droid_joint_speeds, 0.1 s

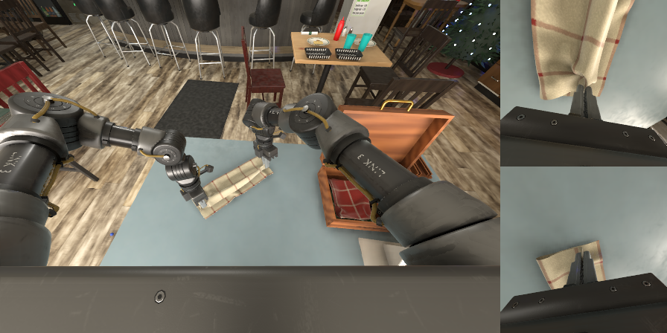R joints 85 -13 -134 40 -67 32 21, 584 -76 32, -16 -11 -98, -79 -58 20, 2. L joints 86 30 -120 114 -56 -5 117, 391 189 31, -16 -12 -98, -79 -58 20, 3. Torso joints 777. Base. Head 0 54. Camera 123 0 662, 58 0 -81, 0 -100 0

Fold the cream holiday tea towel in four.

[-0.08, -0.02, -0.05, -0.08, 0.04, 0.01, -0.01, 1.00, -0.07, -0.02, -0.01, -0.06, 0.03, -0.04, -0.04, 0.96, 0.000, 0.000, 0.000, 0.00, 0.00, 0.00]
